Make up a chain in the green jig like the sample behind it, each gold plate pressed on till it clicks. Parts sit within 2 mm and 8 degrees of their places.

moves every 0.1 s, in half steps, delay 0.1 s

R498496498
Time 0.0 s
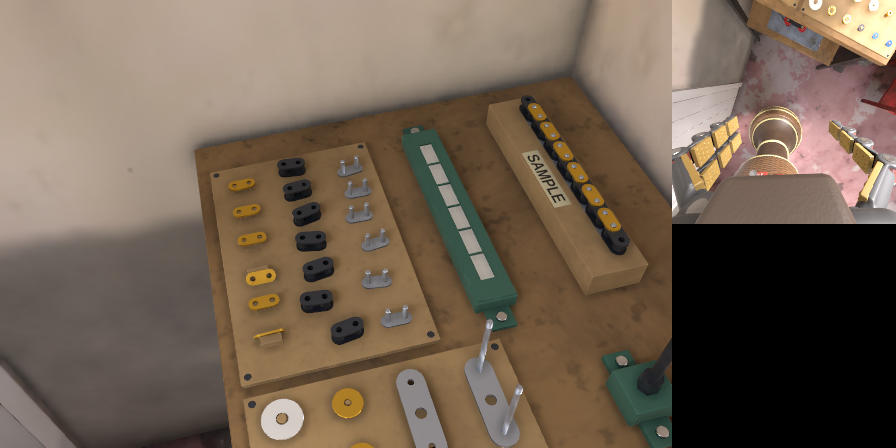C550 R416571284500600500564500423132e351426252

B501500500
B504500500
R500498500 B508500500
B512500500
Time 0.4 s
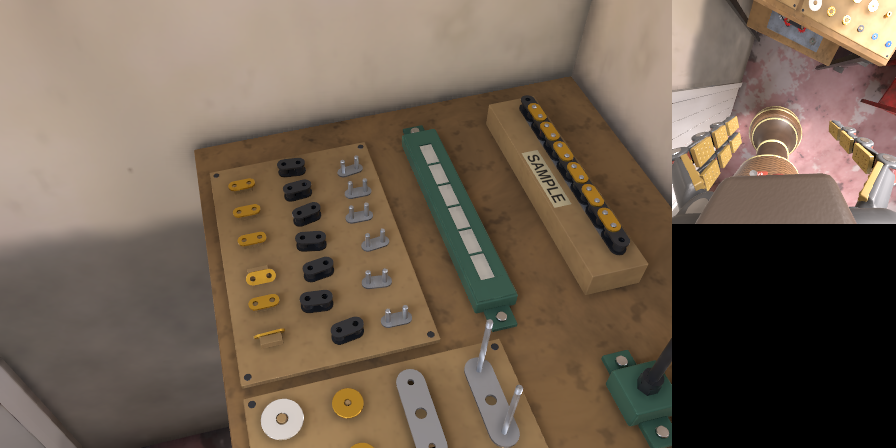C550 R418571286500600500564500423132e353426253

B516499500
B520499500
B524500500
B527500500
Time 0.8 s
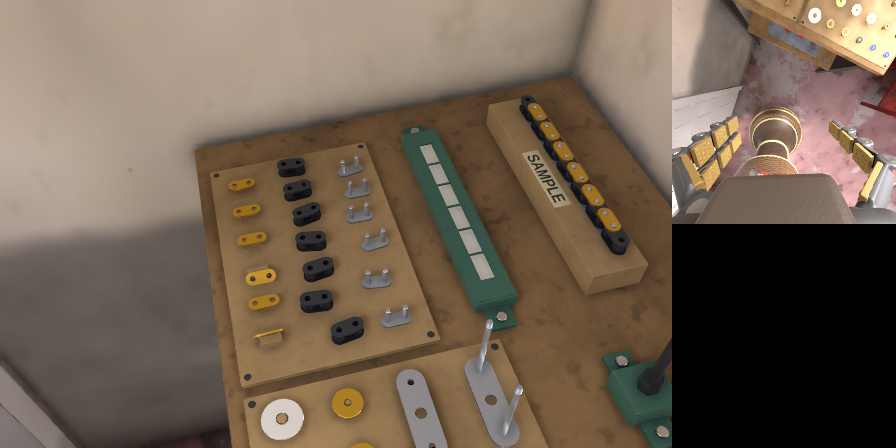C550 R426571291500600500564500423132e360427258

B530499499
B533499499
B536499500
B538499500
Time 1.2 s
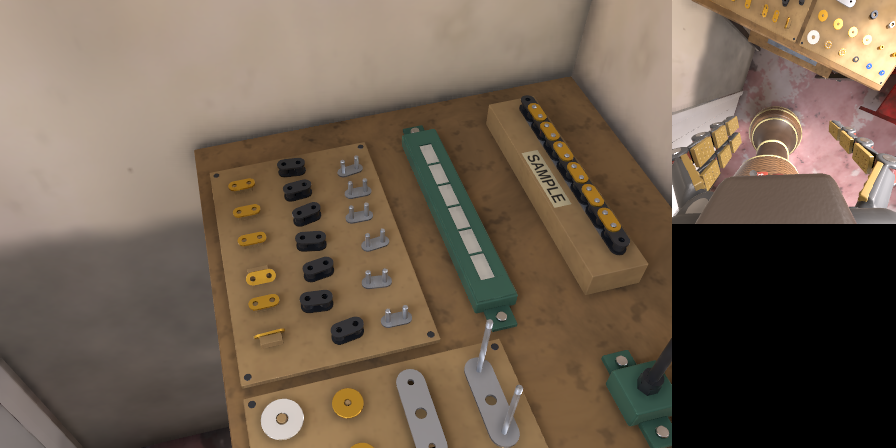C550 R437571300500600500564500423132e371427266

B540499500
B541499500
B542499500
B544499499
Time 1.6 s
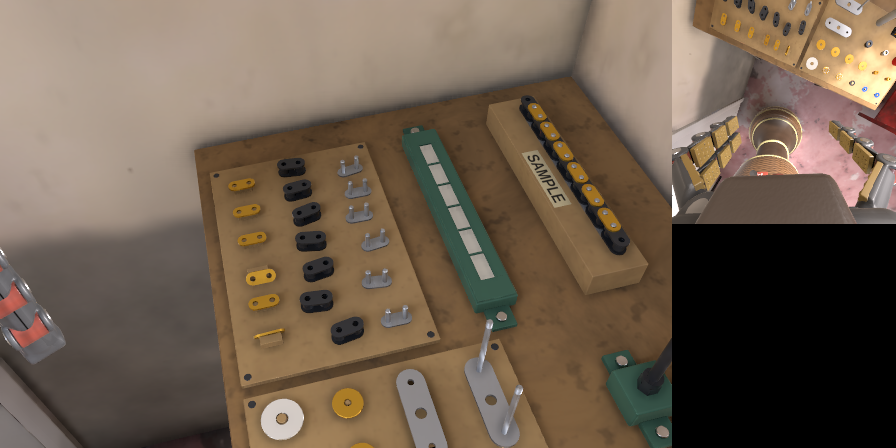C550 R451571311500600500564500423132e385426277

B544499499
B544499500
B544499500
B544499500
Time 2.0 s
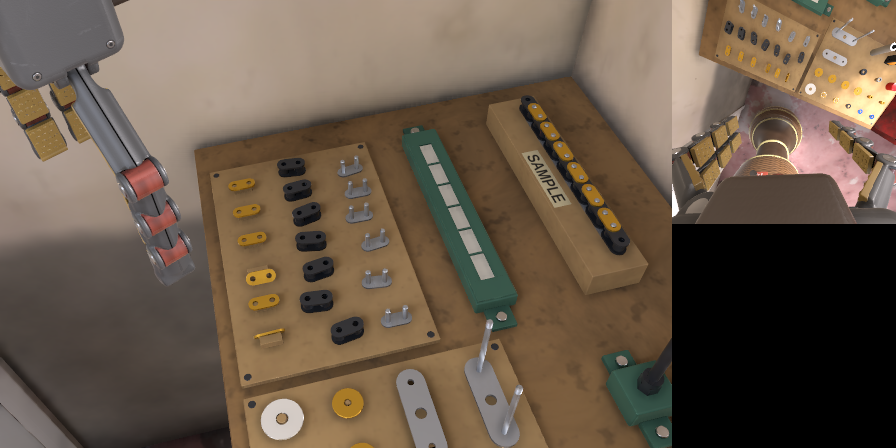C550 R467571323500600500563500423132e400426289

B542499500
B541499499
B539499499
B537499500
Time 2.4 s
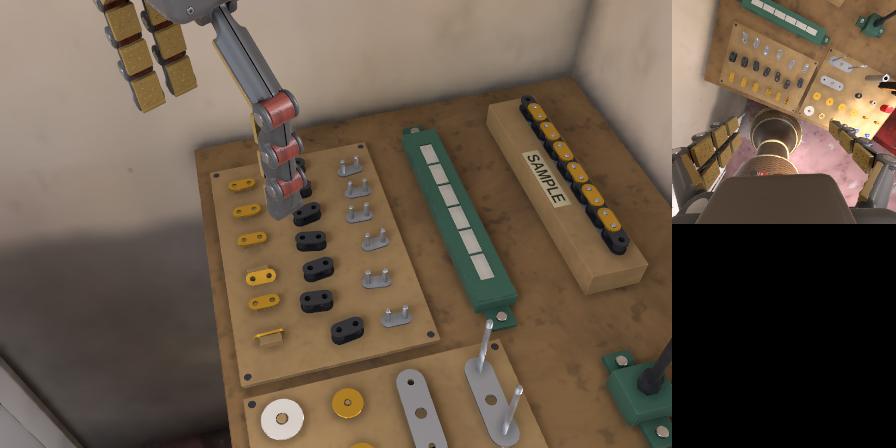C550 R479571332500600500563500423132e414426300

B534499500
B532499500
B529499500
B526499500
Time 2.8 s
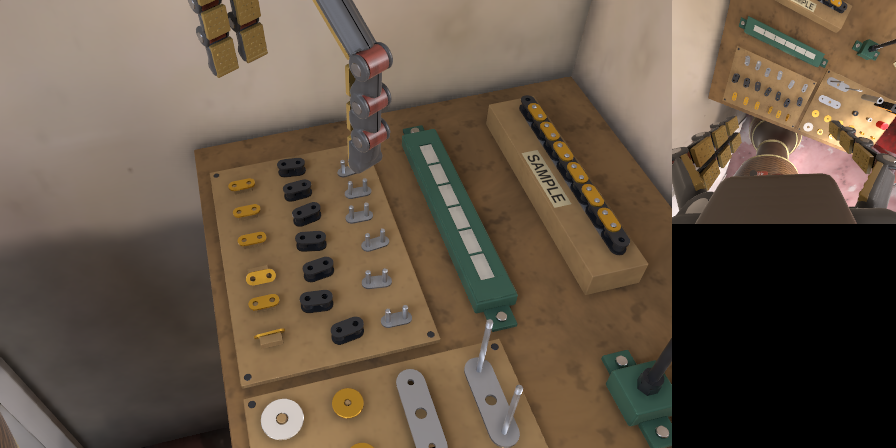C550 R490571340500600500563500423132e425426308

B522500499
B518500500
B514500500
B511500500
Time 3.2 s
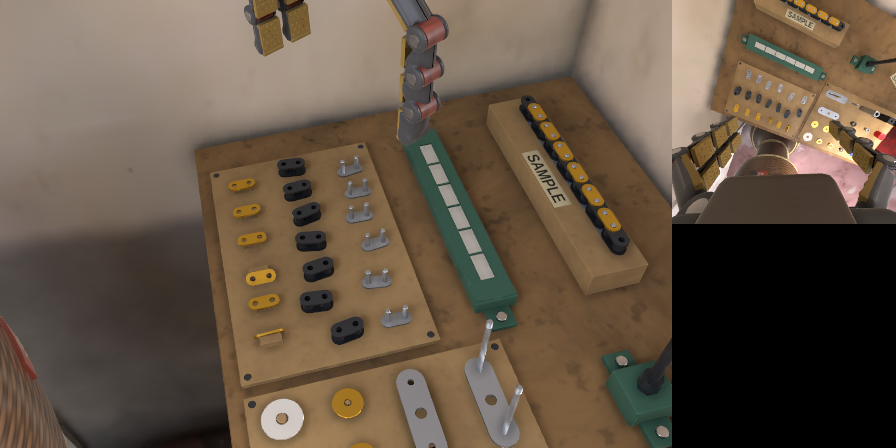C550 R497571346500600500563500423132e431426313

B507500500
hold
hold
hold
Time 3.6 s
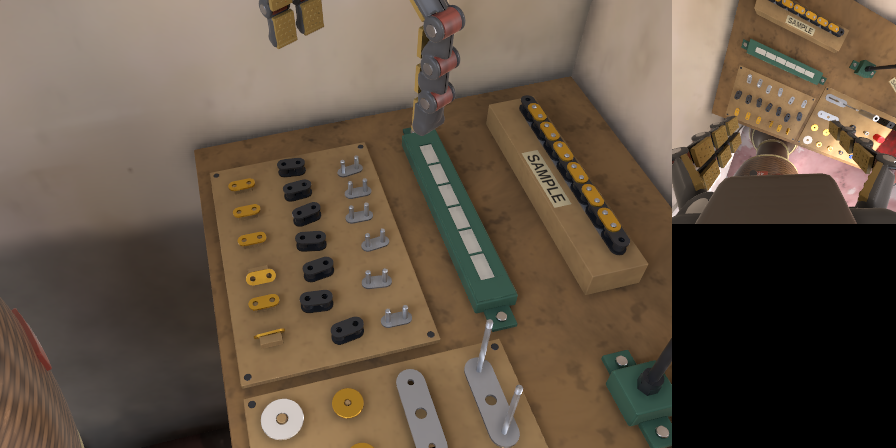C550 R498571346500600500563500423132e433426314

R501500504500506500460
R504504509500512500460
R505510513500514500460
R505516515500518500500
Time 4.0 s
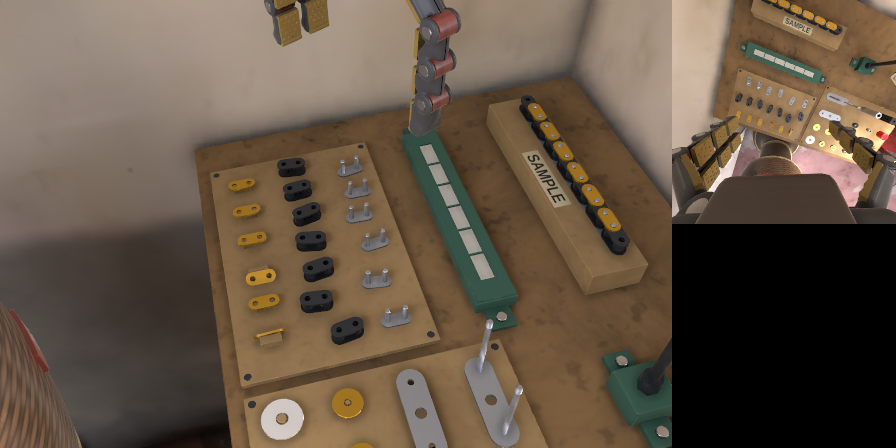C550 R499573349500600500556500417131e435427316

R506524518500522500500
R508534518500524500460
R508544520502526500460
R508552520502526500460
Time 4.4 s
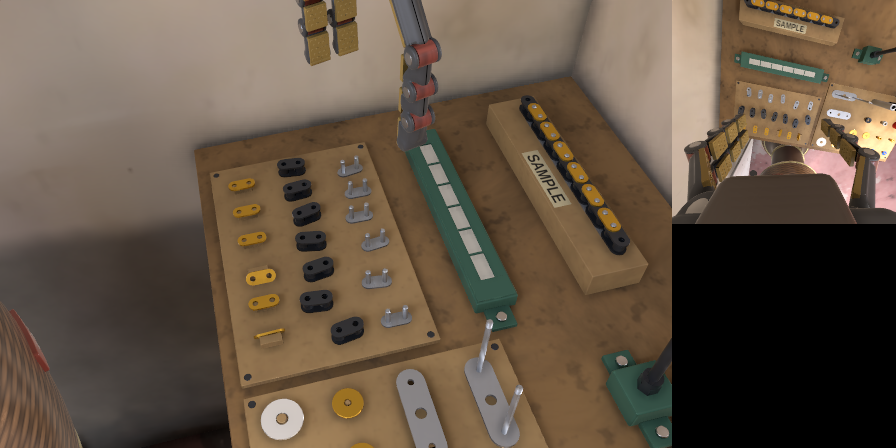C550 R501581353499600500542500409105e441432320

R508556518500522498460
R505556515500520498460
R501550513500516498460
R501544506502510498460
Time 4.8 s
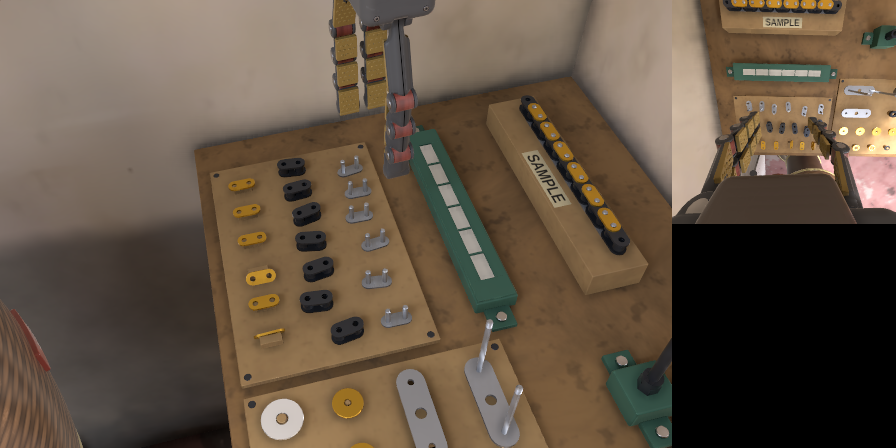C550 R503593357500600499527499404068e449439326

R501536504502506498460
R502528502500504500464
R500514500500502500500
hold
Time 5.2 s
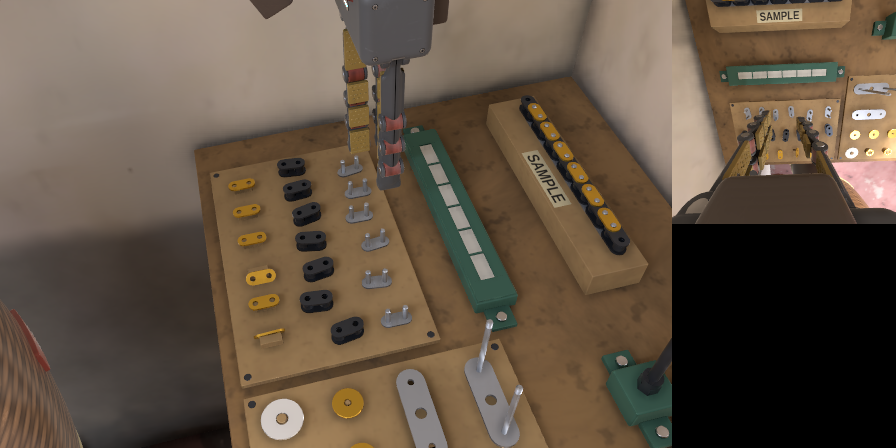C550 R503600358500600500524500403032e453443328

hold
hold
hold
hold
hold
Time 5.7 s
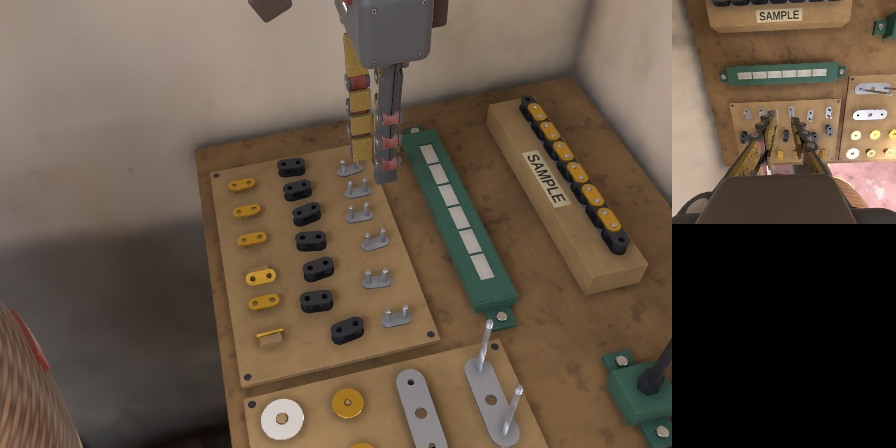C550 R503600358500600500524500403023e453443328

R498494498
hold
hold
hold
R491498523500496500500
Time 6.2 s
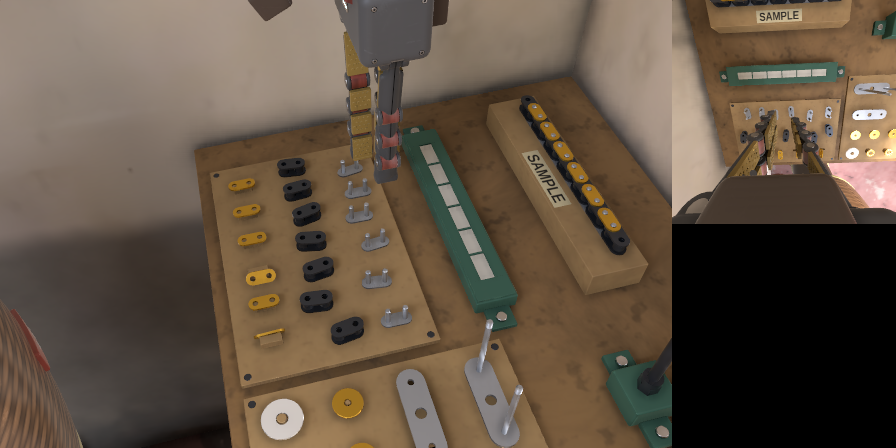C550 R503599357500600500524500403023e453443328

R481502549500492498500
R473524568500488498500
R470550573500488500500
R473572568500488500500
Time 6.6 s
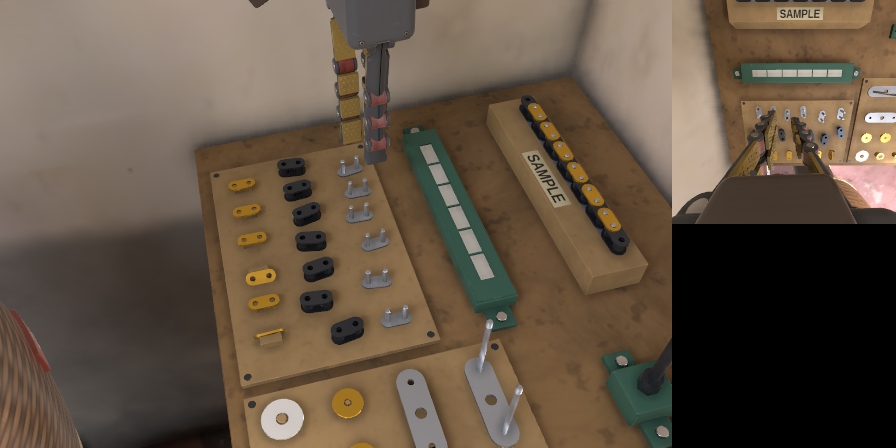C550 R498605371501600500531499405023e452448337

R478576557502490500500
R485548530502494500500
R494514507
hold
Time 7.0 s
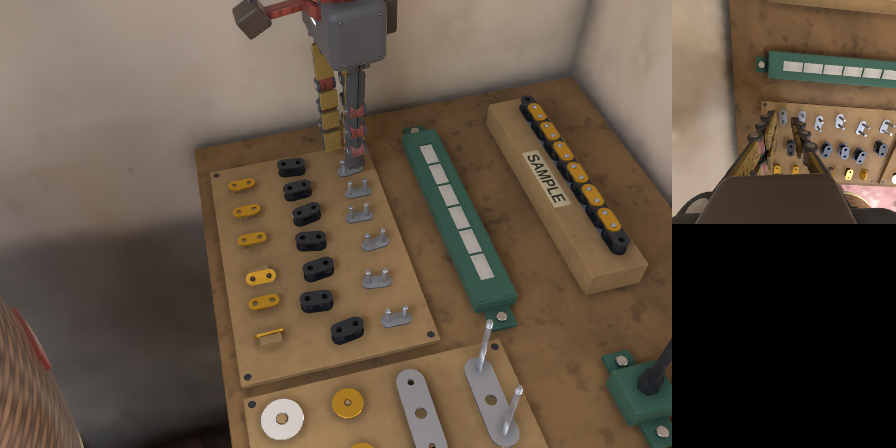C550 R495616379500600499536499407023e455456345

hold
hold
hold
R502498498
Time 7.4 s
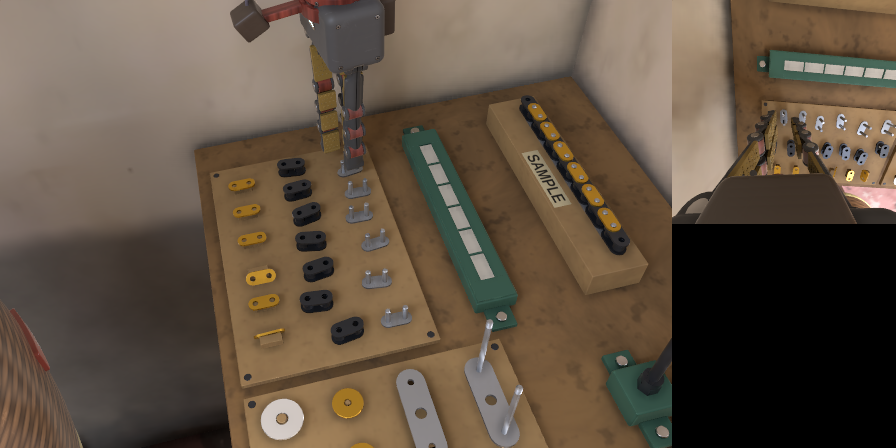C550 R495616379501600500535500407023e455456345

hold
hold
hold
R498508498500496500500
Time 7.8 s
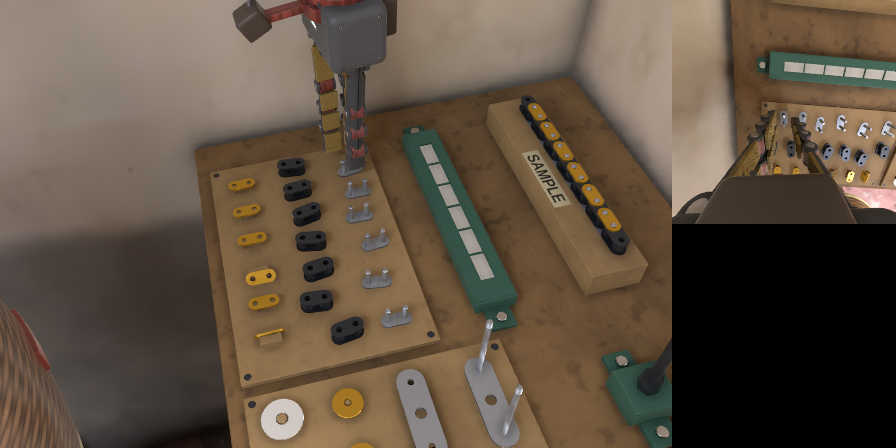C550 R495616379501600500536500407023e455456345

R498516498502492498500
R500516498
R502506498500498500477
hold
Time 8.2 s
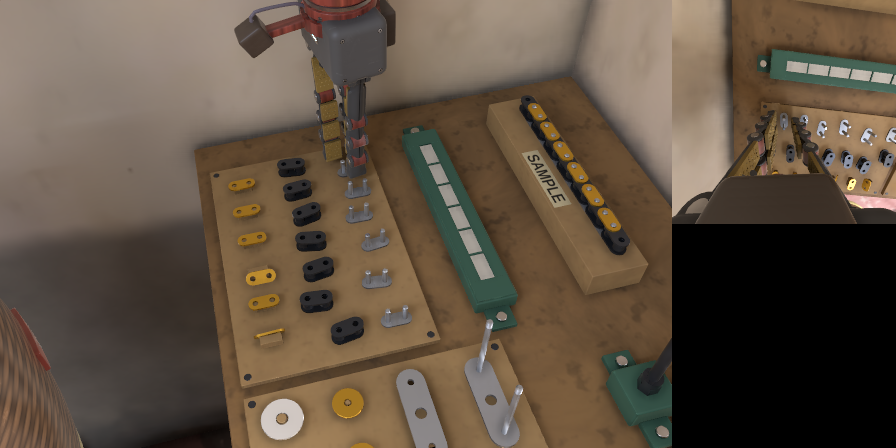C550 R495620379501600500539500408023e457458346

R498498500
hold
hold
hold
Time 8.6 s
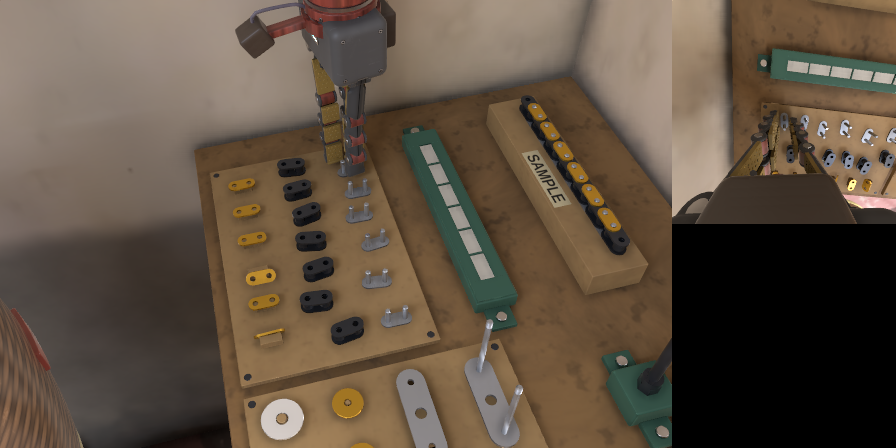C550 R495620379501600500539500408005e457458347

hold
hold
hold
hold
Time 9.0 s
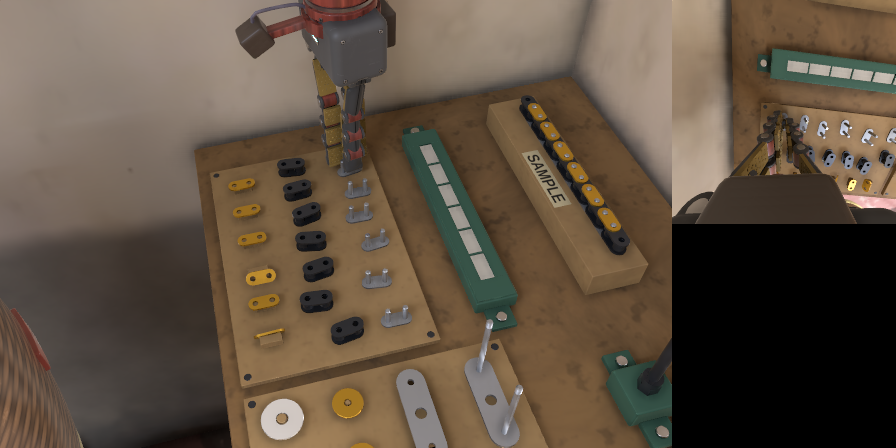C550 R495620379501600500539500408004e457458347

hold
hold
R501498496
hold
R498498498
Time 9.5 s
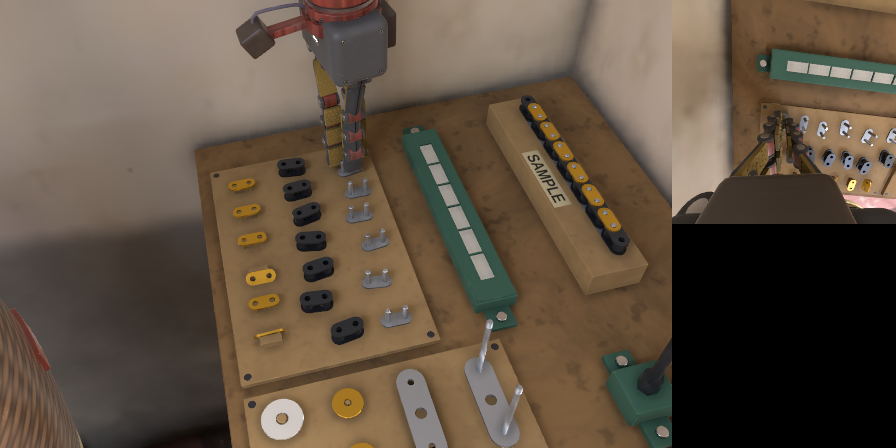C550 R495620379501600500539500408004e457458346

hold
hold
R498478498
R500458498500498500500
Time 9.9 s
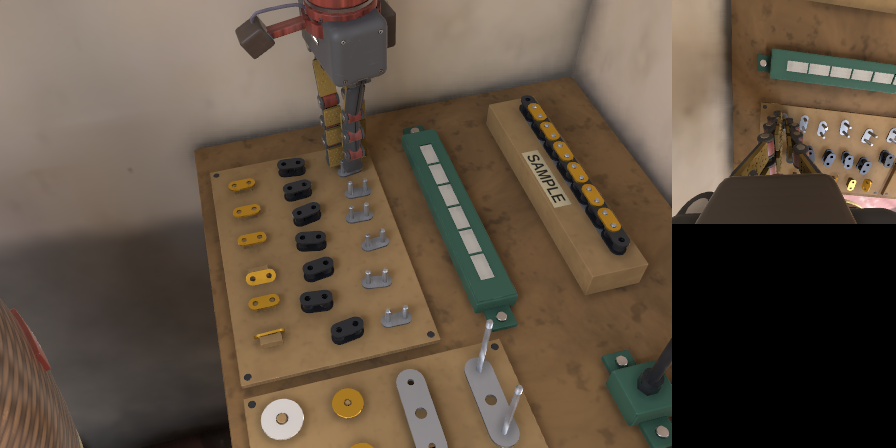C550 R495617379501600500539500408004e456457346

R512458501500482500500
R520474500500462500500
R528484502500448500500
R534484503500440500500
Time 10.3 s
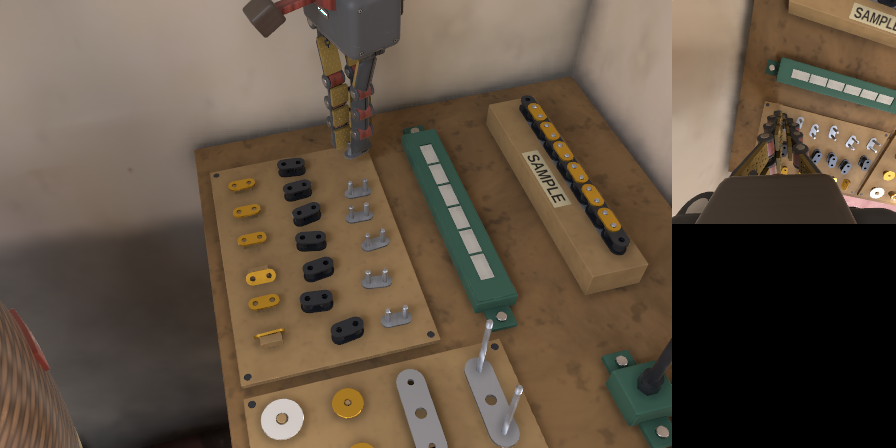C550 R499612379501600500560500420004e455454344

R536484502500432500500
R540486503500426498500
R540488503500422498500
R540492505500424500500
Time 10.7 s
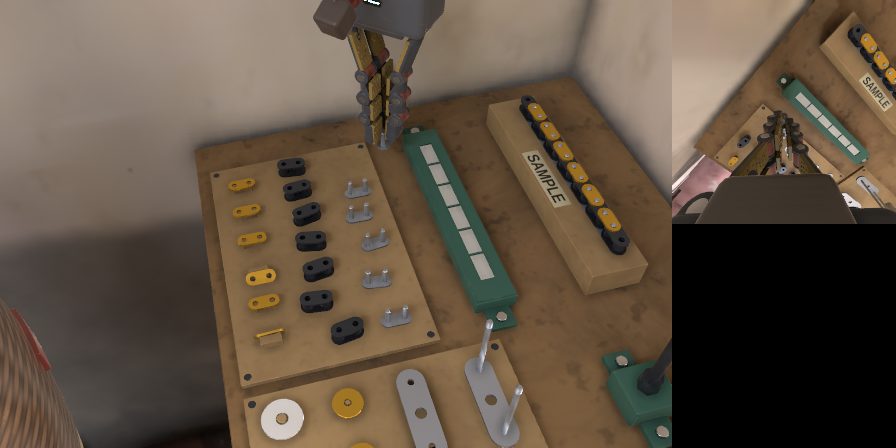C550 R509610381501600500595499470004e458455343

R536496504500430500500
R534500503500436498500
R530502502500442498500
R522506501500452498500
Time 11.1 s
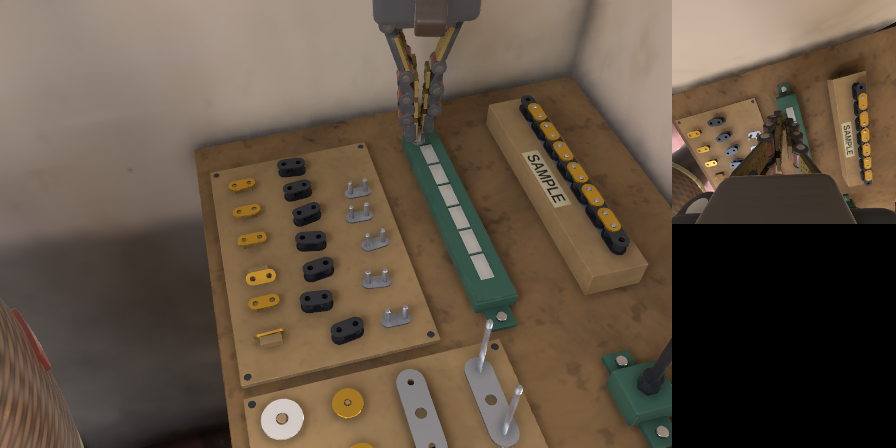C550 R515610382501600500599499511004e462459343

R513518499500472498500
R504530499
R498524498
hold
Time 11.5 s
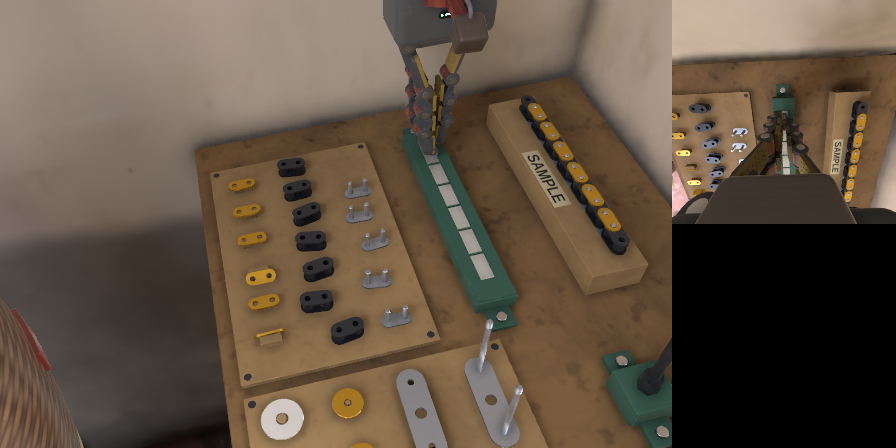C550 R517616382501600500597499523004e464463344

hold
hold
hold
hold
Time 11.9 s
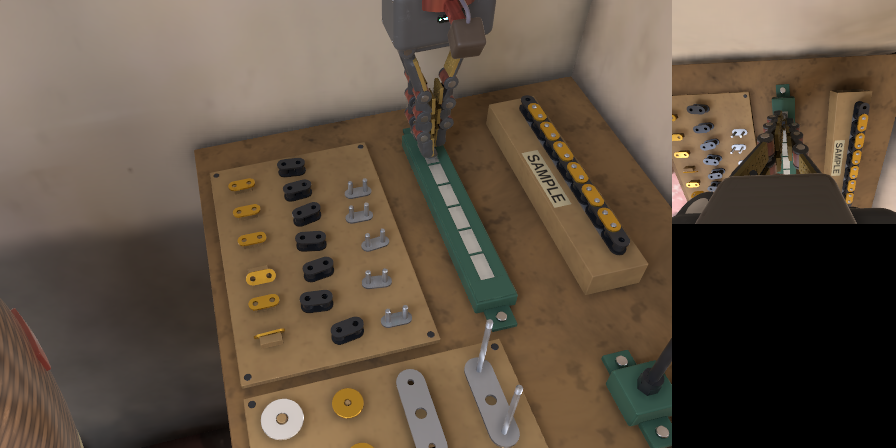C550 R517616382501600500597499523004e464463344

R498496498
R498494498
hold
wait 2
R500504498500500502500
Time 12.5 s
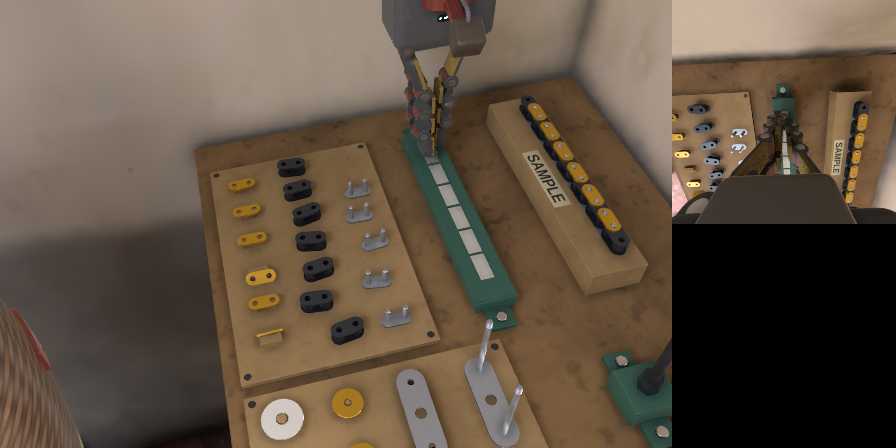C550 R517615382501600500597498523004e464462344

R500508498
R498508498500500502500
R498504498
hold
